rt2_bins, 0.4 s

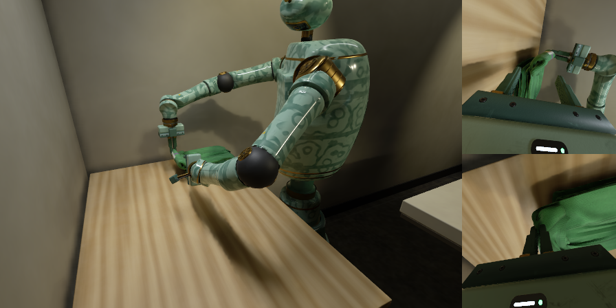R 588 -106 108, -2 5 -100, -88 -48 -1, 6. L 473 82 118, 48 -82 -32, 10 -32 94, 71. Base. Camera 237 946 560, 7 -91 -40, -100 -7 0

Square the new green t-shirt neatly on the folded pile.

0 128 128 128 128 128 128 245 132 125 127 142 94 117 91 128 128 128
